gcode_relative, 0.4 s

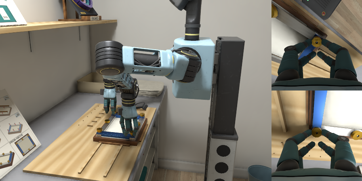R 469 -118 891, 0 1 -100, -12 99 1, 21, tips 19 -19 131, 19 19 131, -19 11 129, -19 -12 129. L 307 121 890, -1 0 -100, -56 83 1, 20, tips 19 18 130, 19 -18 131, -19 -9 127, -19 9 128. Base. Camera 56 1143 1403, 20 -94 -29, -98 -21 0

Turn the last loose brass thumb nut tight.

T1 G91 G1 X0.0 Y-2.4 Z-0.4 A0.1 B0.1 C-8.0 S6.4
T1 M100 (thumb) -0.4 -1.1 0.4
T1 M100 (index) 0.0 2.4 0.7
T1 M100 (middle) 0.0 2.3 0.8
T1 M100 (ring) 0.0 -2.3 0.7
T2 G91 G1 X0.4 Y-3.0 Z-0.1 A0.0 B0.1 C-7.8 S5.0
T2 M100 (index) 0.0 -1.3 -0.4
T2 M100 (middle) 0.0 -0.9 -0.3
T2 M100 (ring) 0.0 1.4 0.4
